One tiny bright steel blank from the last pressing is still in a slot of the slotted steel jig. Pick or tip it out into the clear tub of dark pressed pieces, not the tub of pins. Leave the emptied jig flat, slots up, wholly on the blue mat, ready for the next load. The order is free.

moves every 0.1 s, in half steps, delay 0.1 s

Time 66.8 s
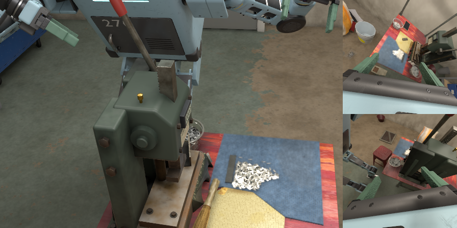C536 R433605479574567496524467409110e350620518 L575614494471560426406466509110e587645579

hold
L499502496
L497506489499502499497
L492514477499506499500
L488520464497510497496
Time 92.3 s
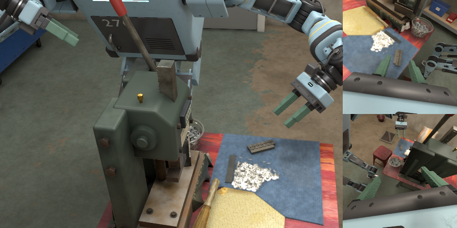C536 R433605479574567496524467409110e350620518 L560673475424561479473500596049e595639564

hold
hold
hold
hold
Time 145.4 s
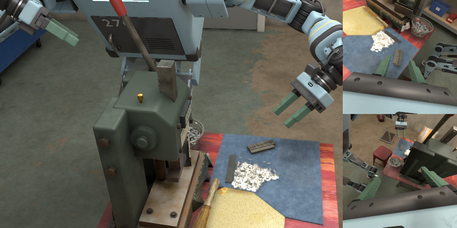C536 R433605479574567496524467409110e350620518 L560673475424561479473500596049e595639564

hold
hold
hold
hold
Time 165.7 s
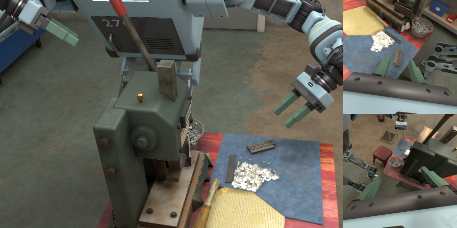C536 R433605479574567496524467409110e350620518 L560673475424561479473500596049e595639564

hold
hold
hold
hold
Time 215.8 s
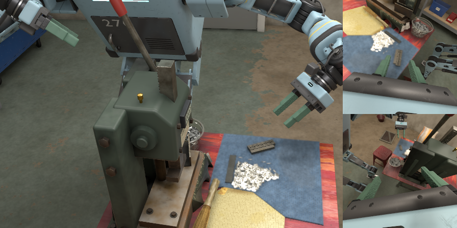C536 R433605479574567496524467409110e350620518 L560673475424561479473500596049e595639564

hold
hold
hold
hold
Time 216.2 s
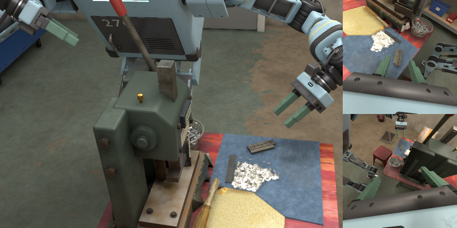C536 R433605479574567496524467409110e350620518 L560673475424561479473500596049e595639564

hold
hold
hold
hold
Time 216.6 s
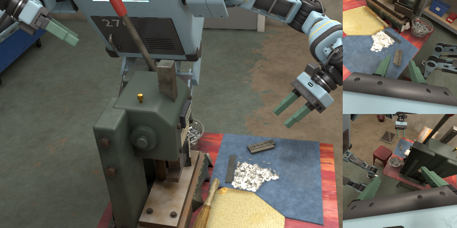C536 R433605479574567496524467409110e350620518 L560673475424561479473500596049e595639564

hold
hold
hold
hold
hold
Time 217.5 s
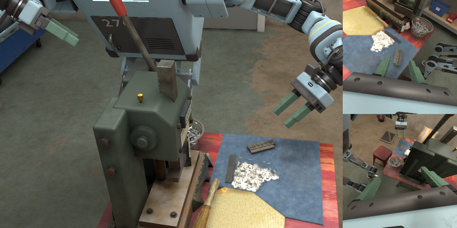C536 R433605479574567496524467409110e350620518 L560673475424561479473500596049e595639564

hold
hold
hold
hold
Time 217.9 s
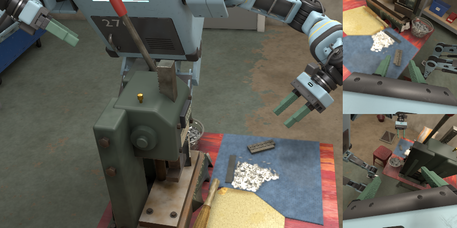C536 R433605479574567496524467409110e350620518 L560673475424561479473500596049e595639564

hold
hold
hold
hold
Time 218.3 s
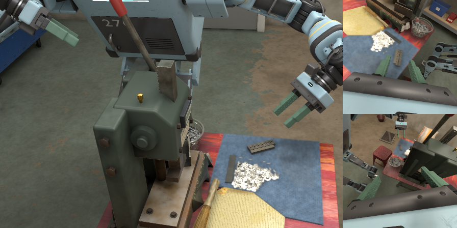C536 R433605479574567496524467409110e350620518 L560673475424561479473500596049e595639564

hold
hold
hold
hold
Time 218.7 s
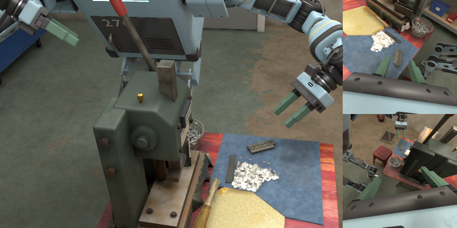C536 R433605479574567496524467409110e350620518 L560673475424561479473500596049e595639564

hold
hold
hold
hold
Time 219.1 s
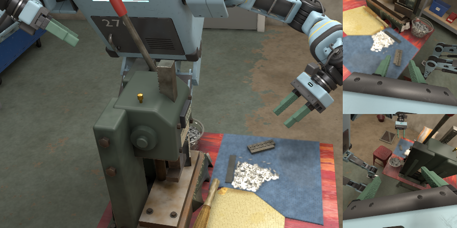C536 R433605479574567496524467409110e350620518 L560673475424561479473500596049e595639564

hold
hold
hold
hold
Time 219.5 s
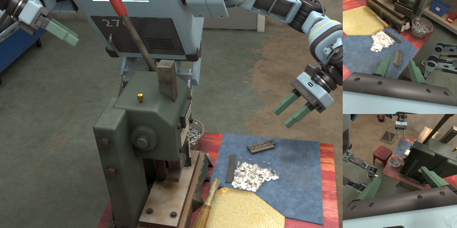C536 R433605479574567496524467409110e350620518 L560673475424561479473500596049e595639564

hold
hold
hold
hold
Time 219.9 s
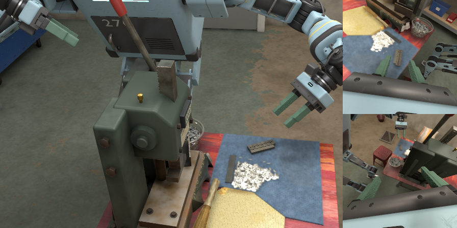C536 R433605479574567496524467409110e350620518 L560673475424561479473500596049e595639564

hold
hold
hold
hold
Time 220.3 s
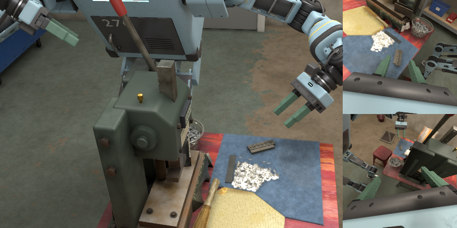C536 R433605479574567496524467409110e350620518 L560673475424561479473500596049e595639564

hold
hold
hold
hold
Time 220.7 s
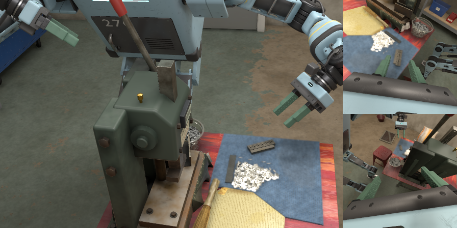C536 R433605479574567496524467409110e350620518 L560673475424561479473500596049e595639564

hold
hold
hold
hold
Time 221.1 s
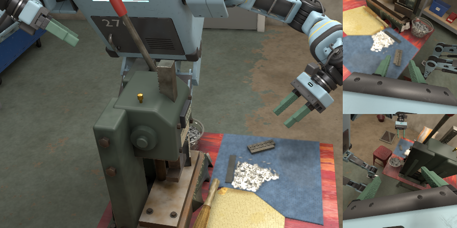C536 R433605479574567496524467409110e350620518 L560673475424561479473500596049e595639564

hold
hold
hold
hold
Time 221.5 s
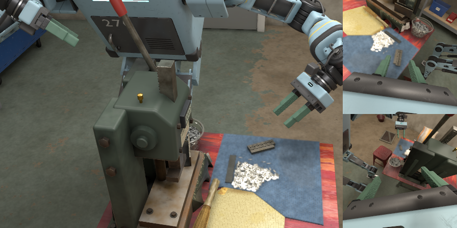C536 R433605479574567496524467409110e350620518 L560673475424561479473500596049e595639564

hold
hold
hold
hold
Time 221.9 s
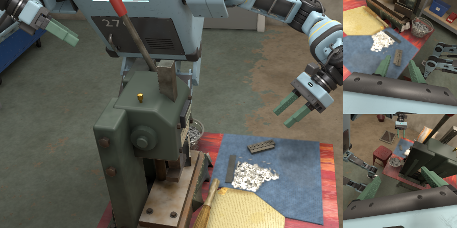C536 R433605479574567496524467409110e350620518 L560673475424561479473500596049e595639564

hold
hold
hold
hold
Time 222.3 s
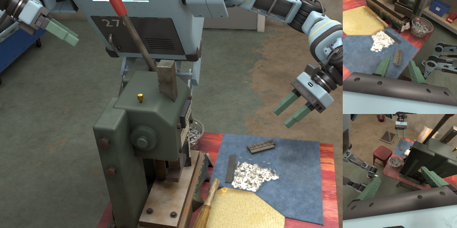C536 R433605479574567496524467409110e350620518 L560673475424561479473500596049e595639564

hold
hold
hold
hold
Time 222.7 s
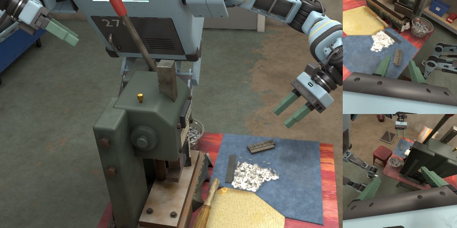C536 R433605479574567496524467409110e350620518 L560673475424561479473500596049e595639564

hold
hold
hold
hold
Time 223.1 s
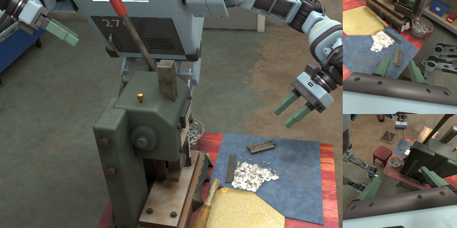C536 R433605479574567496524467409110e350620518 L560673475424561479473500596049e595639564

hold
hold
hold
hold
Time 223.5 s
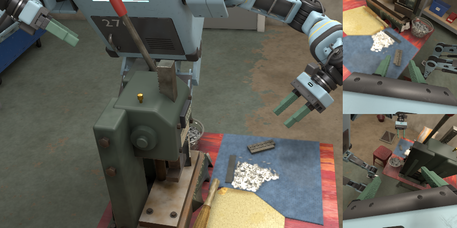C536 R433605479574567496524467409110e350620518 L560673475424561479473500596049e595639564

hold
hold
hold
hold
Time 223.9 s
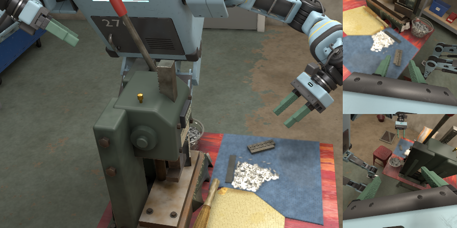C536 R433605479574567496524467409110e350620518 L560673475424561479473500596049e595639564

hold
hold
hold
hold
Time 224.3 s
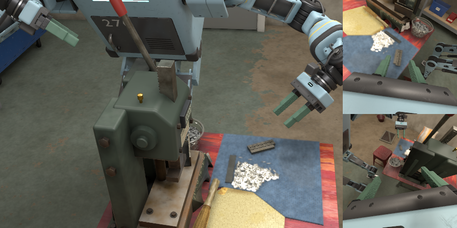C536 R433605479574567496524467409110e350620518 L560673475424561479473500596049e595639564

hold
hold
hold
hold
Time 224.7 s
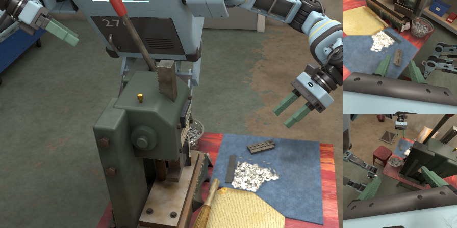C536 R433605479574567496524467409110e350620518 L560673475424561479473500596049e595639564

hold
hold
hold
hold
hold
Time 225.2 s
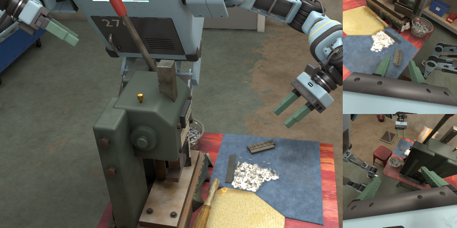C536 R433605479574567496524467409110e350620518 L560673475424561479473500596049e595639564

hold
hold
hold
hold
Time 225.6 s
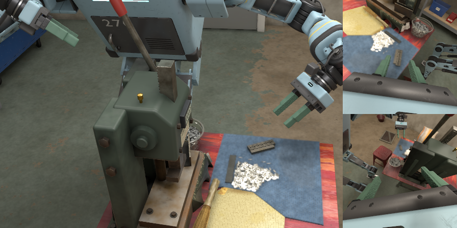C536 R433605479574567496524467409110e350620518 L560673475424561479473500596049e595639564

hold
hold
hold
hold
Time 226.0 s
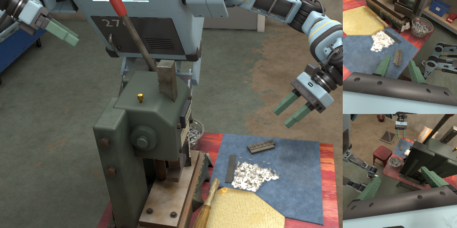C536 R433605479574567496524467409110e350620518 L560673475424561479473500596049e595639564

hold
hold
hold
hold
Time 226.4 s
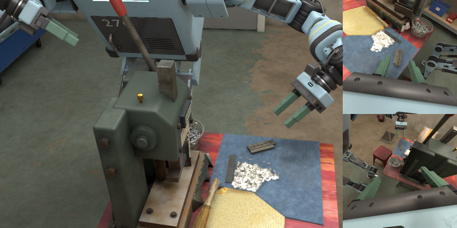C536 R433605479574567496524467409110e350620518 L560673475424561479473500596049e595639564

hold
hold
hold
hold
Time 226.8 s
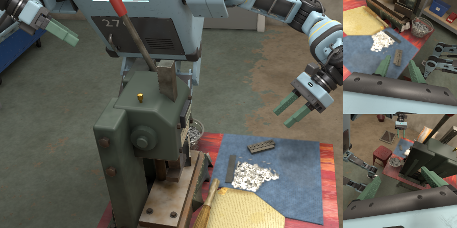C536 R433605479574567496524467409110e350620518 L560673475424561479473500596049e595639564

hold
hold
hold
hold
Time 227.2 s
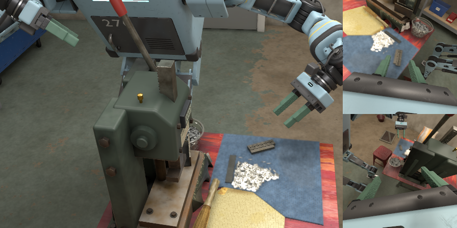C536 R433605479574567496524467409110e350620518 L560673475424561479473500596049e595639564

hold
hold
hold
hold
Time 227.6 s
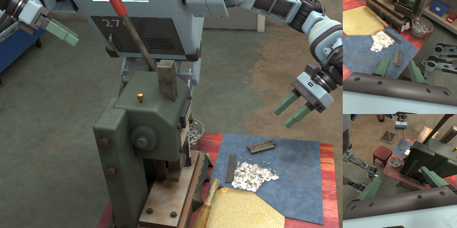C536 R433605479574567496524467409110e350620518 L560673475424561479473500596049e595639564

hold
hold
hold
hold
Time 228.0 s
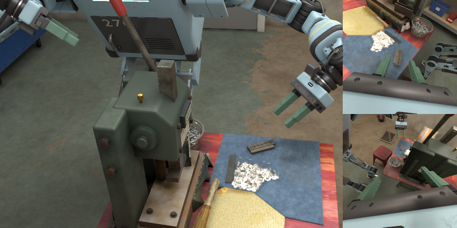C536 R433605479574567496524467409110e350620518 L560673475424561479473500596049e595639564

hold
hold
hold
hold
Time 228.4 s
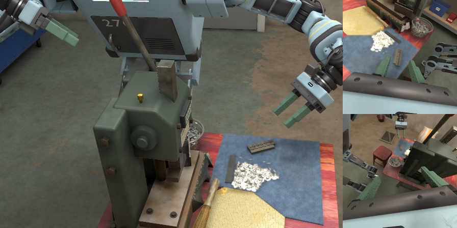C536 R433605479574567496524467409110e350620518 L560673475424561479473500596049e595639564

hold
hold
hold
hold
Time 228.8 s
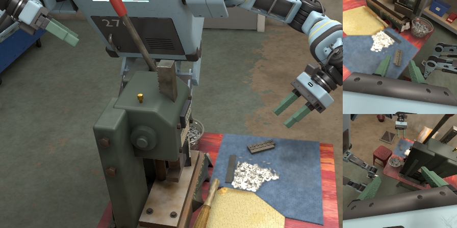C536 R433605479574567496524467409110e350620518 L560673475424561479473500596049e595639564

hold
hold
hold
hold
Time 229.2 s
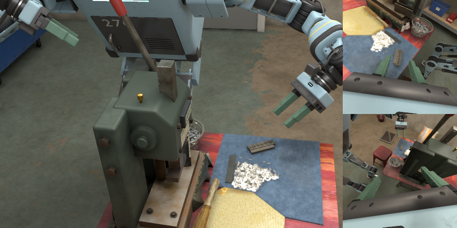C536 R433605479574567496524467409110e350620518 L560673475424561479473500596049e595639564

hold
hold
hold
hold
hold
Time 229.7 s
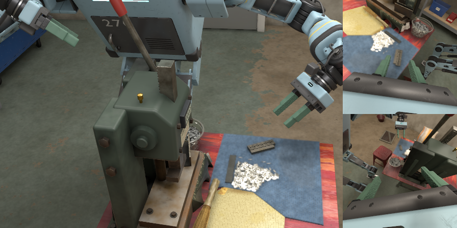C536 R433605479574567496524467409110e350620518 L560673475424561479473500596049e595639564

hold
hold
hold
hold
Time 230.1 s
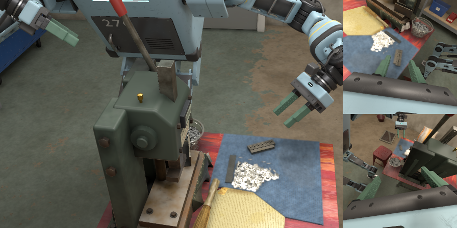C536 R433605479574567496524467409110e350620518 L560673475424561479473500596049e595639564

hold
hold
hold
hold
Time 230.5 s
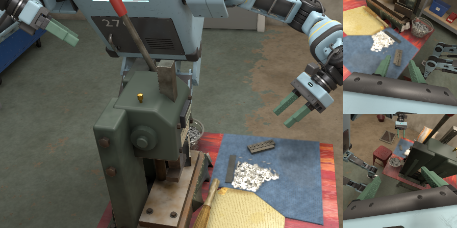C536 R433605479574567496524467409110e350620518 L560673475424561479473500596049e595639564

hold
hold
hold
hold
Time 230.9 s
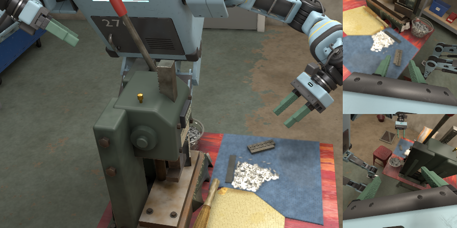C536 R433605479574567496524467409110e350620518 L560673475424561479473500596049e595639564

hold
hold
hold
hold
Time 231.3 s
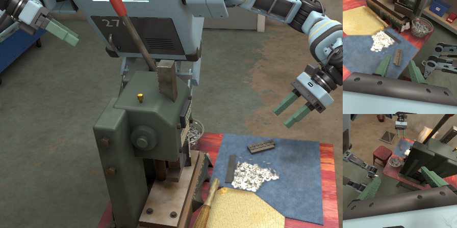C536 R433605479574567496524467409110e350620518 L560673475424561479473500596049e595639564

hold
hold
hold
hold
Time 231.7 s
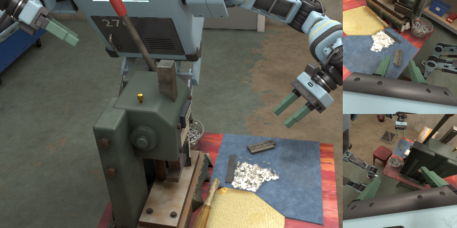C536 R433605479574567496524467409110e350620518 L560673475424561479473500596049e595639564

hold
hold
hold
hold
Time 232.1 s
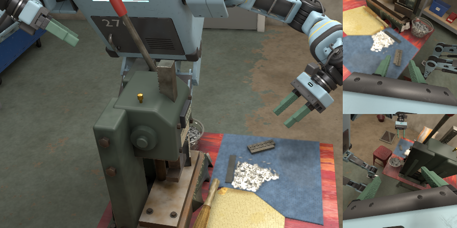C536 R433605479574567496524467409110e350620518 L560673475424561479473500596049e595639564

hold
hold
hold
hold
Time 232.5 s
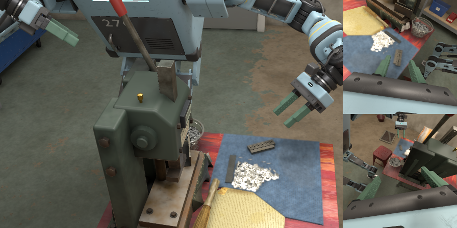C536 R433605479574567496524467409110e350620518 L560673475424561479473500596049e595639564

hold
hold
hold
hold
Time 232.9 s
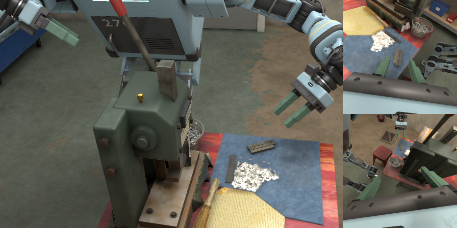C536 R433605479574567496524467409110e350620518 L560673475424561479473500596049e595639564

hold
hold
hold
hold
hold
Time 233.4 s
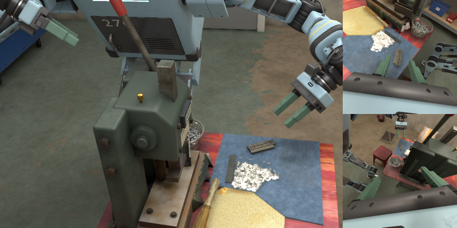C536 R433605479574567496524467409110e350620518 L560673475424561479473500596049e595639564

hold
hold
hold
hold
